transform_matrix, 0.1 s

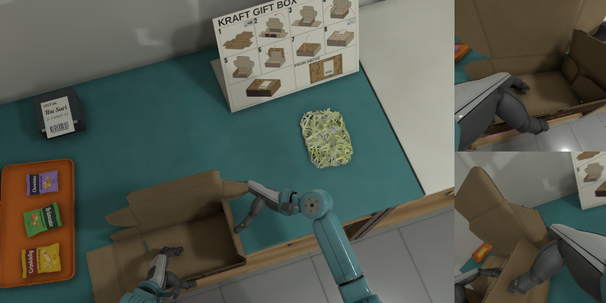R 506 -121 116, -19 91 -38, 97 13 -19, 96, tips 17 -7 123, 21 101 125, 4 106 125. L 412 25 37, -12 -64 -76, -97 -9 23, 84, tips 18 -6 124, 21 -106 124, 4 -105 126. Base. Camera 185 -13 1338, 36 -12 -93, -30 -95 0
right matrix: 0.122 0.974 -0.189 0.506 0.403 0.125 0.907 -0.121 0.907 -0.187 -0.377 0.116; gripper: 0.096; thumb: 0.017 -0.007 0.123; index: 0.021 0.101 0.125; middle: 0.004 0.106 0.125
left matrix: 0.217 -0.969 -0.120 0.412 -0.762 -0.091 -0.641 0.025 0.610 0.231 -0.758 0.037; gripper: 0.084; thumb: 0.018 -0.006 0.124; index: 0.021 -0.106 0.124; middle: 0.004 -0.105 0.126
base: 0.000 0.000 0.000

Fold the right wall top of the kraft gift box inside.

right matrix: 0.205 0.978 -0.039 0.506 0.405 -0.048 0.913 -0.115 0.891 -0.203 -0.406 0.102; gripper: 0.093; index: 0.021 0.094 0.127
left matrix: 0.236 -0.961 -0.147 0.409 -0.764 -0.090 -0.639 0.025 0.601 0.263 -0.755 0.029; thumb: 0.019 -0.008 0.124; middle: 0.000 -0.105 0.126
